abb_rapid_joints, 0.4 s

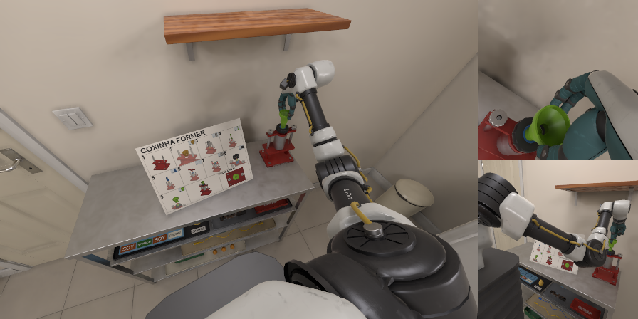R joints 40 42 84 36 -88 5, 548 -512 282, 0 1 -100, 98 -18 0, 48, tips 16 10 124, 24 73 125, 6 74 125, -10 43 56, -22 41 51. Torso joints 447. Base. Head -27 48. Camera 62 -42 698, 59 -30 -75, -45 -89 0
MoveAbsJ [39.7,42.2,84.3,36.2,-88.4,4.5], vmax, fine, tool0;
g_MoveTo 48.1;
Set_thumb [16.2,10.5,124.5];
Set_index [23.9,73.5,125.3];
Set_middle [5.9,73.6,125.5];
Set_ring [-10.0,42.8,55.8];
Set_little [-21.7,41.5,50.6];
Set_torso [447.1];
Set_base [0.0,0.0,0.0];
Set_head [-27.0,48.0];

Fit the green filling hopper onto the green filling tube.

MoveAbsJ [39.1,41.6,84.4,34.5,-87.6,4.0], vmax, fine, tool0;
g_MoveTo 33.3;
Set_thumb [17.5,30.9,122.3];
Set_index [22.8,63.3,123.4];
Set_middle [6.4,63.5,122.2];
Set_ring [-10.4,42.2,56.0];
Set_little [-21.0,40.7,51.2];
Set_base [-0.1,0.0,0.0];
